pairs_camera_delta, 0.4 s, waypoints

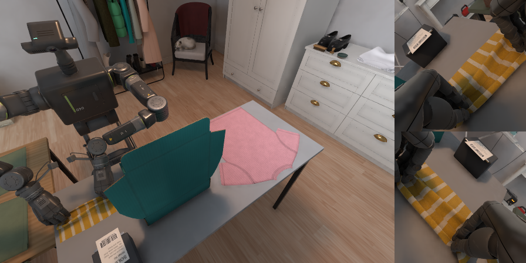R -526 333 760, 8 70 71, 78 41 -48, 0, tips 15 40 126, 19 52 126, 4 48 126, -13 47 122, -28 50 110. L -394 272 819, -3 74 67, -29 -65 70, 0, tips 14 -40 125, 20 -53 126, 3 -48 125, -12 -47 121, -27 -49 110. Base. Camera 782, -1 -71 -71

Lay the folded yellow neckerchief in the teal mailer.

R: position x=+17 y=-73 z=-116 rotation rx=+0.3 ry=+0.0 rz=+0.1 thumb thumb_x=+3 thumb_y=+27 thumb_z=-10 index index_x=+1 index_y=-15 index_z=-6 middle middle_x=+1 middle_y=-8 middle_z=-4 ring ring_x=+0 ring_y=+0 ring_z=+0 little little_x=+0 little_y=+0 little_z=+0 | L: position x=+17 y=-76 z=-114 rotation rx=-0.2 ry=-0.3 rz=-0.4 grip=+1 thumb thumb_x=+3 thumb_y=-24 thumb_z=-10 index index_x=+0 index_y=+14 index_z=-5 middle middle_x=+1 middle_y=+6 middle_z=-3 ring ring_x=+0 ring_y=+0 ring_z=+0 little little_x=+0 little_y=+0 little_z=+0 | base forward=+0 left=+0 turn_left=+0.0
